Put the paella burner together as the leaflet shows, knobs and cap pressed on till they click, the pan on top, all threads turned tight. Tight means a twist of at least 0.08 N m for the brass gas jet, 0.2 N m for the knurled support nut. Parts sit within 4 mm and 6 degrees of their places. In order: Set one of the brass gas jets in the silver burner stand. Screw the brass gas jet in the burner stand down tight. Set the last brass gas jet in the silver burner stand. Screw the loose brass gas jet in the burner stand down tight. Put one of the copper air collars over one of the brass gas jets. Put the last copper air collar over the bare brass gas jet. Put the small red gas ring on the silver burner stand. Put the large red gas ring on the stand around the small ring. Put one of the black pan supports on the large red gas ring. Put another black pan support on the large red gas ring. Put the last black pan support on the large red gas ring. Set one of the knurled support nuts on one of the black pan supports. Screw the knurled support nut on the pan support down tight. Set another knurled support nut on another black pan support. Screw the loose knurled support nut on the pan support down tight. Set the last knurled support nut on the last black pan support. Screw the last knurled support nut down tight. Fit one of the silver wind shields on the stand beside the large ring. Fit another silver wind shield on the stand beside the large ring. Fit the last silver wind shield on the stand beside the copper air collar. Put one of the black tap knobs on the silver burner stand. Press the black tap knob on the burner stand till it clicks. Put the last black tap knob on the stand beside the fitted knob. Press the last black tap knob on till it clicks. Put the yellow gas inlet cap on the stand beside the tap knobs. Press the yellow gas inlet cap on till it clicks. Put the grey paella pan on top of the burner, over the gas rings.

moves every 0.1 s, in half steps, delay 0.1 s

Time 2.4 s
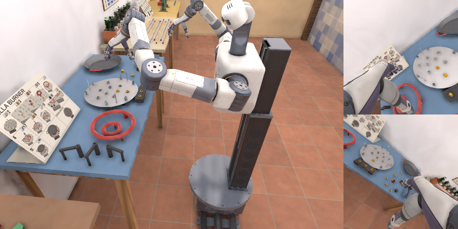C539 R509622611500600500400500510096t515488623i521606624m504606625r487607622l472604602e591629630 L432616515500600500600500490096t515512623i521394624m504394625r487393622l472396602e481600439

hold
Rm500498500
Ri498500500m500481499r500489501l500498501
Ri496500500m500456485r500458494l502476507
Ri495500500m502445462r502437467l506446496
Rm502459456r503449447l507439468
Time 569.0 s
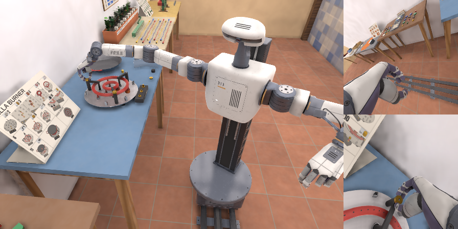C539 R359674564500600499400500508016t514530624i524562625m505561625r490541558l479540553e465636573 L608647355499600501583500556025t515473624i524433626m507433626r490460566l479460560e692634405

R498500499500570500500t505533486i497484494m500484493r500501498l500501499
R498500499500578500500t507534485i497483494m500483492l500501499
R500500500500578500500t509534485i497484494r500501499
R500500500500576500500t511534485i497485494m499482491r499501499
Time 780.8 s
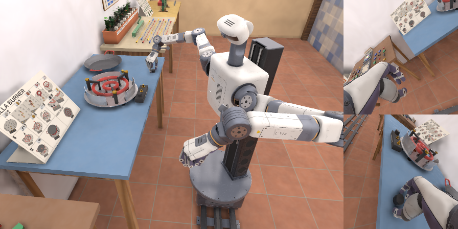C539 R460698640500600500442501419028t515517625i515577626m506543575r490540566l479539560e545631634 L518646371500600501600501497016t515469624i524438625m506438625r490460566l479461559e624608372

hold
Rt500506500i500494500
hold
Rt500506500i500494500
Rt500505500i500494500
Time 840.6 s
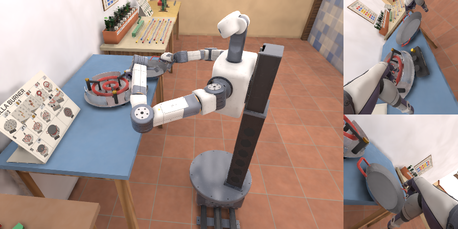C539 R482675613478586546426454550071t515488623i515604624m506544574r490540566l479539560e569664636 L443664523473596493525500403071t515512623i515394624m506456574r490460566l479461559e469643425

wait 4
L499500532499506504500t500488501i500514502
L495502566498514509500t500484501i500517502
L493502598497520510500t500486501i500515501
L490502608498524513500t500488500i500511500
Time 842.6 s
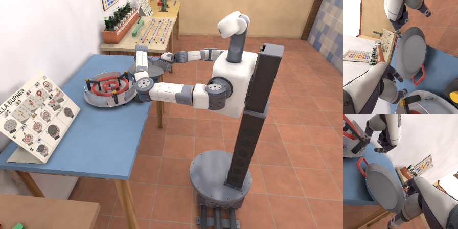C539 R482675613478586546426454550071t515488623i515604624m506544574r490540566l479539560e569665636 L437674593448584514472499404011t515472624i515435625m506456574r490460566l479461559e467647485

L501530498e500518493
L501512498e500510500
hold
hold
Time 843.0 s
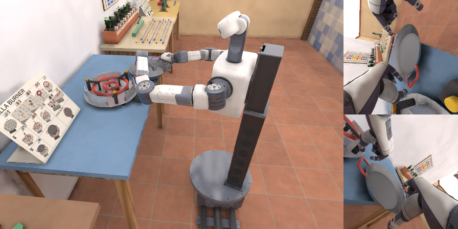C539 R482675613478586546426454550071t515488623i515604624m506544574r490540566l479539560e569665636 L437679594448584515472500404013t515473624i515433625m506456574r490460566l479461559e467649484

hold
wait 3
R495500516494508498500t500504501i499498501
R489500534490516497500t500516501i499488501
R485502549486520499500i500488501
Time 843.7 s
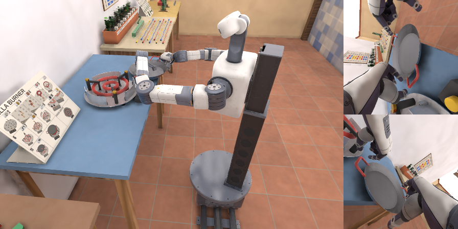C539 R481675617482588544430458557057t515498625i515596626m506544574r490540566l479539560e568664636 L437679593448584515472500404013t515473624i515433625m506456574r490460566l479461559e467649484

R483502555484522501500t500512500i500488500
R482504559484524501500t500512500i500490500
R481502558484524501500t500514500i500489500
R482502557483526502500t500514500i500489500
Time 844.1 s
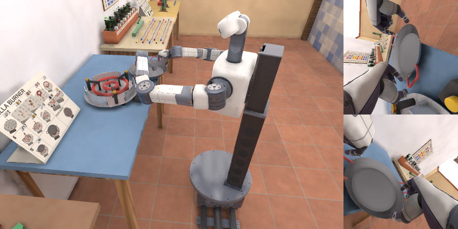C539 R478676628488592537439464571037t515511624i515584626m506544574r490540566l479539560e567664636 L437679594448584515472500404013t515473624i515433625m506456574r490460566l479461559e467649484

R482502557482526504500t500511500i500489500e491494498
R484502558484526505500t500509500i500488500
R484502561484526505500t500504500i500495500
R484502561485526506500t501504499i501493499l500500499
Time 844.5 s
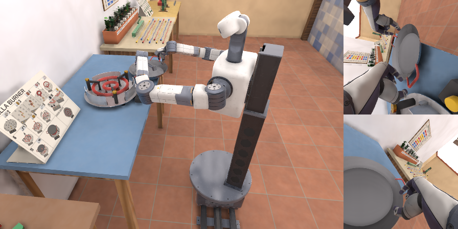C539 R475677641491596526457473586019t515523624i515571626m506544574r490540566l479539560e565664635 L437679594448584515472500404013t515473624i515433625m506456574r490460566l479461559e467649484

R484502558485526506500t500502500i500496500l500501500
R484502558486528509500t500503499i500494499
R485502559484528511500t501511498i501488497m500500497r500500497l500500498
R484502561486528512500t500502500i500497500m500500501r500499500l500499500
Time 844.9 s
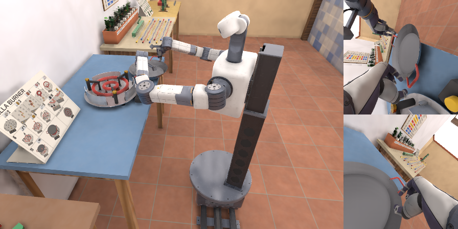C539 R472677651489598518474480594011t515528623i516564624m506544573r490540565l479540559e561663633 L437679593448584515472500404013t515473624i515433625m506456574r490460566l479461559e467649484

R484504561486528512500t501507498i501493498m500500499r500500499l500500499
R484504561489530512500t499495502i499506502m500500502r500500502l500500501
R484504561488530513500
R484502561488530513500e476484492
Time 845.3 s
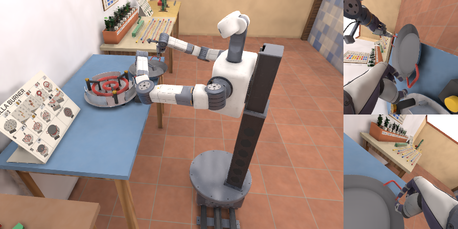C539 R469678664484598511495488599011t515528624i515564625m506544574r490540566l478539559e557662631 L437679594448584515472500404013t515473624i515433625m506456574r490460566l479461559e467649484

R486502562489530514500t500499500
R486502562491532516500
R485504559489532517500
R486504552492528517500
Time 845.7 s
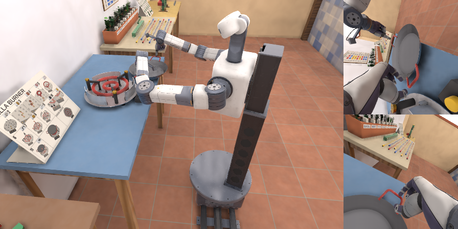C539 R465679678474596507521498598013t515527624i515566626m506544574r490540566l478539559e551659629 L437679594448584515472500404013t515473624i515433625m506456574r490460566l479461559e467649484

R490504543496522512500
R493502525498514506500
hold
hold
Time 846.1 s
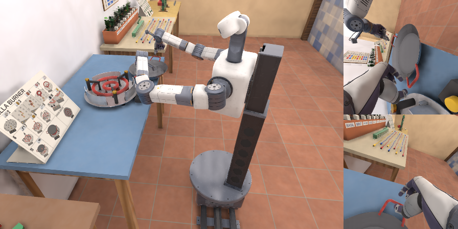C539 R464679682471595508529501596013t515527624i515566626m506544574r490540566l478539559e547657627 L437679594448584515472500404013t515473624i515433625m506456574r490460566l479461559e467649484

hold
R503516502502500501500 L500516500500502500500
R504532501 L500532500
R504544501502500501500 L498544499
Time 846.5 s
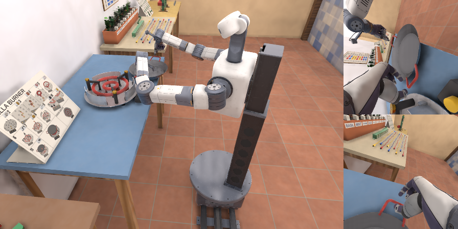C539 R465683682470595509529500596013t515527624i515566626m506544574r490540566l478539559e548659628 L437683594448584516471500404013t515473624i515433625m506456574r490460566l479461559e467651484

R500542500 L497542500
R500536500 L500538500
R500526500 L500528500
R500514500 L500514500
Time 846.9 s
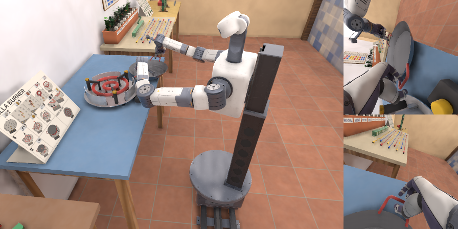C539 R465690682470595509529500596013t515527624i515566626m506544574r490540566l478539559e549662627 L437689594448584516471500404013t515473624i515433625m506456574r490460566l479461559e468655484

hold
hold
Rt500505500i500494500 Lt500496500i500504500
hold
Rt500505500i500493500 Lt500496500i500504500
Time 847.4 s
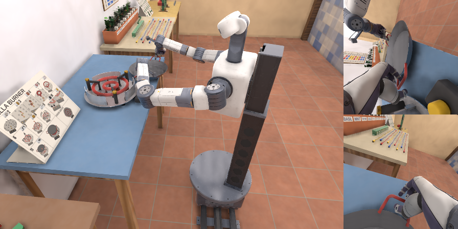C539 R465690682470595509529500596009t515529624i515564626m506544574r490540566l478539559e549663627 L437690593448584516471500404010t515471624i516435625m506456574r490460566l479461559e468655484

Rt500504500i501493500 Lt500496500i500504500
Rt500504500i501493500 Li500504500
Rt500504500i501493499 Lt500497500i500504500
Rt500505500i501494499 Lt500496500i500504500
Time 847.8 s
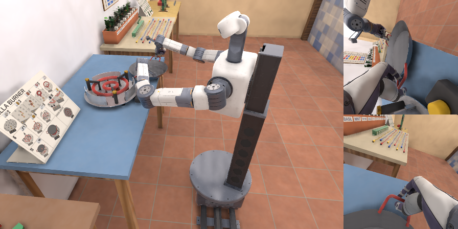C539 R465690682470595509529500596000t515535624i516555626m506544574r490540566l478539559e549663627 L437690593448584516471500404003t515467624i516440625m506456574r490460566l479461559e468655484

Rt500505500 Li501504500
Rt500501500i500499500 Lt500496500i501505500
Rt501508497i501492497m500500499r500500499 Lt500496500i501505500
Rt502515494i503484493m500500497r500500497l501500497 Lt500496500i500505500
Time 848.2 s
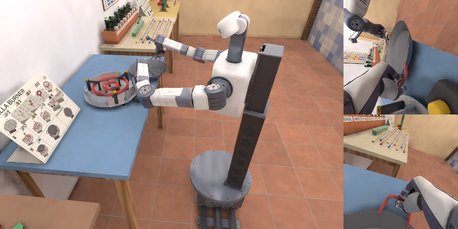C539 R465690682470595509529500596000t515537625i516552626m506544574r490540566l478539559e549663627 L437690594448584516471500404000t515462624i517445626m506456574r490460566l479461559e468655484

Rt502521491i504479490 Lt500496500i499500500
Rm500500497r500500497 Lt500498499i501505498
Rm500500497r500500497l501501498 Lt500491497i502513495m500500498r500500498l500500498
Rt502519492m500500497r500500497l501501498 Lt501484493i503518492m500500497r500500497
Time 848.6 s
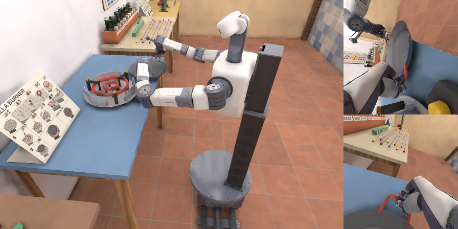C539 R464691682470595509529500596000t515539624i517550625m506544571r490540563l479539556e549663627 L437690594448584516471500404000t515461625i516446626m506456574r490460566l479461559e468655484

Rm500500497r500500497l500501498 Lt502478490i504521490m500500497l501500497
Li504519490m500500497r500500497
Rt503520492m500500497r500501497l500500498 Li504518491m500500497r500500497l501499498
Lt501480492m500500497l501500498
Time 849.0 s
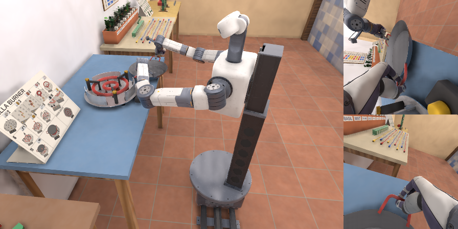C539 R464691682470595509529500596000t515539624i517549624m506544568r490540560l479540554e549663627 L437691594448584515471500404000t516459623i517450625m506456570r490460562l479460556e468655484

Rm500500497r500501498l500501498 Lm500500497r500500497l500500498
hold
Ri503482492m500501498r499501499l500501499 Lt502482492m500500497r500499497l500500498
hold
Lm500500497l500499498
R502492497m500501499r500501499 L504492498
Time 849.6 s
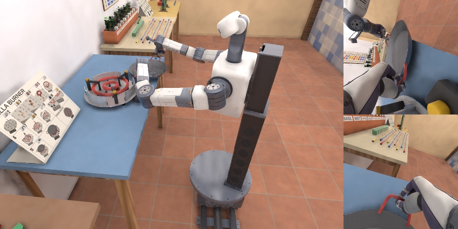C539 R464691682470595509529500596000t515539624i517550625m506545563r490542557l478541552e549663627 L437691594448584516471500404000t516458623i517449625m506456565r491459557l479460553e468655484

Lm500499498r499499499
R504492498
Lr499499499l500499499
hold
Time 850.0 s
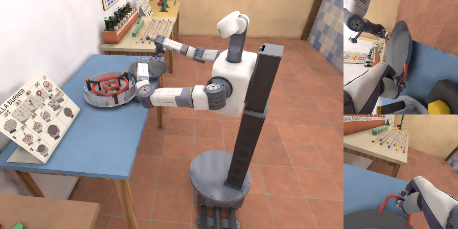C539 R465690682470595509529500596000t515539624i517550625m506546563r490542556l478541551e550663627 L437690594448584516471500404000t516458623i517449625m506455563r490458557l478459552e468655483

hold
R501478498 L502478497
R501458498 L502460497
R501442498 L501444498
R502440497 L504440498
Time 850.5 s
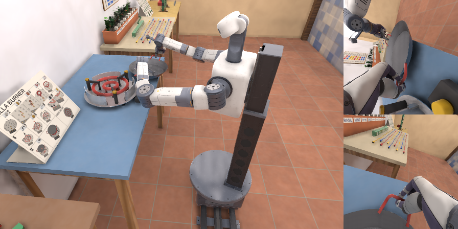C539 R465684682470595509529500596000t515539624i517550625m506546563r490542556l478541551e549660628 L437684593448584516471500404000t516458623i517449625m506455563r490458556l478458551e467652484

R501448498e496472505 L503448500
R501462498 L503462500
L501480498
R501492498 L501490498
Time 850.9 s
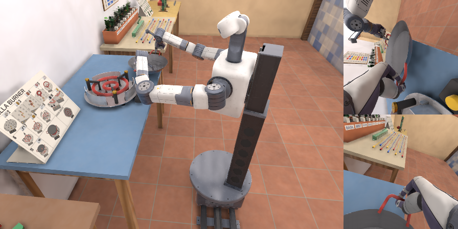C539 R465677682470595509529500596000t515539624i517550625m506546563r490542556l478541551e548656628 L437677594448584516471500404000t516458623i517449625m506455563r490458556l478458551e467648484

hold
hold
hold
hold
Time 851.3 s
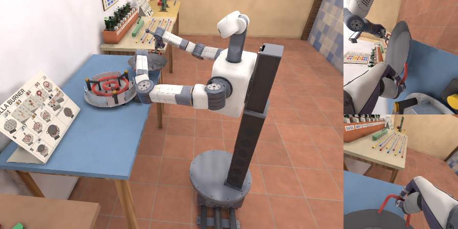C539 R465677682470595509529500596000t515539624i517550625m506546563r490542556l478541551e548656628 L437677593448584516471500404000t516458623i517449625m506455563r490458556l478458551e467648484

Rt504520492r500501499
L503498500
R501498498
hold
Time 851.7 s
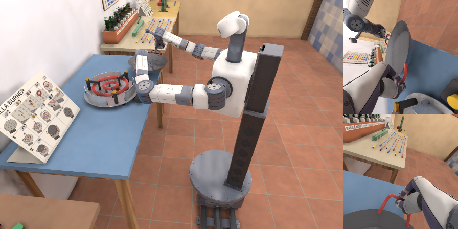C539 R465677682470595509529500596000t516539624i517550625m506546563r490543556l478541551e548656628 L437677594448584516471500404000t516458623i517449625m506455563r490458556l478458551e467649484

R501496498 L501496498
hold
hold
R501490498 L501492498e498488499
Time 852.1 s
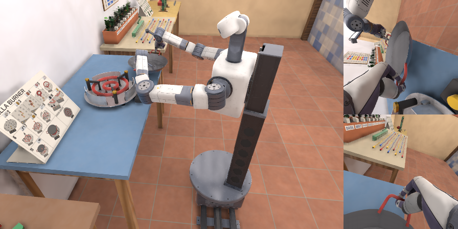C539 R465677682470595509529500596000t516539624i517550625m506546563r490543556l478541551e548656628 L437677594448584516471500404000t516458623i517449625m506455563r490458556l478458551e467649484

R501480498e502484501 L501482498e498478499
R502464497e502468501 L502464497e498466499
R504448498e500454500 L504448498e500456500
R504436498e498446499 L504438498e500446500
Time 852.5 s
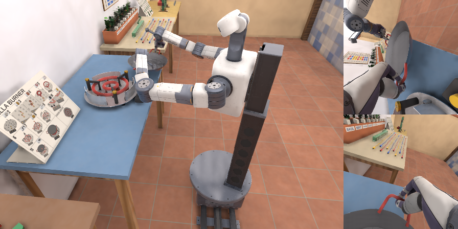C539 R464673682470595509529500596000t516539624i517550625m506546563r490543556l478541551e548651628 L437673594448584516471500404000t516458623i517449625m506455563r490458556l478458551e467642484

R503438500e497446500 L504440498e499446502
R501446498e499452502 L501446498e500452500
R501458498e500460500 L501458498e500460500
R501460498e500460500 L501460498e500460500
